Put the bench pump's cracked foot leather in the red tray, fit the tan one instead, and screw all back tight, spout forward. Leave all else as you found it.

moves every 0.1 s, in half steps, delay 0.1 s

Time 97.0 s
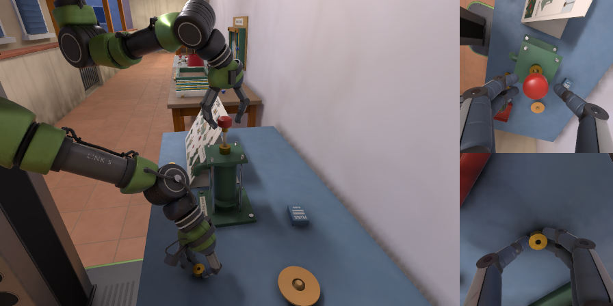C528 R483626339500600500413500549018t500483644i512518646m488517646e408513322 L497553398500600500590500543056t500537646i512464646m488464646e403512424

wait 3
L498498502
R500498502
hold
L498500502
hold
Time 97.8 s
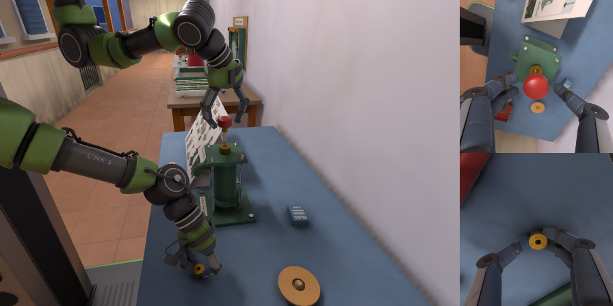C528 R483626339500600500413500549018t500483644i512518646m488517646e408513322 L497553398500600500590500543056t500537646i512464646m488464646e403512424

hold
Rt500514495i500486495m500486495 Lt500491500i500508500m500508500
Rt500501500i500499500m500499500 L498498502t500488500i500512500m500512500
Rt500499500i500501500m500501500 Lt500488500i500512500m500512500
Rt500498500i500503500m500503500 Lt500489500i500512500m500512500
Rt500497500i500503500m500503500 Lt500492498i500506499m500506499
